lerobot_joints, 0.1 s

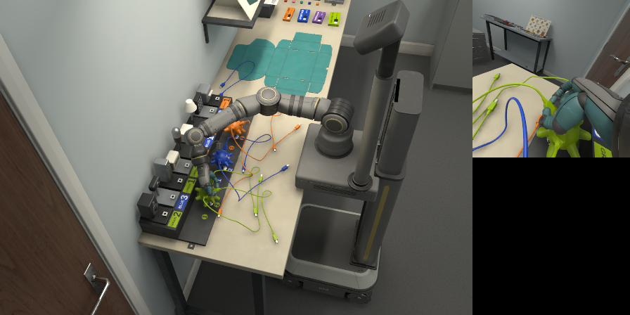R joints 7 84 83 59 -34 75 -40, 433 335 103, -48 2 -88, -5 100 5, 5, tips 16 27 91, 15 50 92, 5 37 53. Torso joints 575. Base. Camera -5 1250 1491, 23 -60 -77, -96 -28 -7
{"j1.pos": 6.8, "j2.pos": 84.4, "j3.pos": 82.8, "j4.pos": 59.0, "j5.pos": -33.9, "j6.pos": 74.6, "j7.pos": -40.3, "grip.pos": 6, "thumb_x.pos": 16.4, "thumb_y.pos": 26.7, "thumb_z.pos": 91.1, "index_x.pos": 15.0, "index_y.pos": 50.5, "index_z.pos": 91.8, "middle_x.pos": 5.4, "middle_y.pos": 37.4, "middle_z.pos": 53.4, "t1.pos": 575.0, "forward.pos": 0.0, "left.pos": 0.0, "turn_left.pos": 0.0}

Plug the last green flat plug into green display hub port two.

{"j1.pos": 3.9, "j2.pos": 86.4, "j3.pos": 83.4, "j4.pos": 52.7, "j5.pos": -33.4, "j6.pos": 79.1, "j7.pos": -46.4, "grip.pos": 0, "thumb_x.pos": 18.5, "thumb_y.pos": 52.0, "thumb_z.pos": 73.7, "index_x.pos": 21.0, "index_y.pos": 26.4, "index_z.pos": 72.7, "middle_x.pos": 5.4, "middle_y.pos": 37.4, "middle_z.pos": 52.4, "t1.pos": 574.8, "forward.pos": -0.2, "left.pos": 0.0, "turn_left.pos": 0.0}
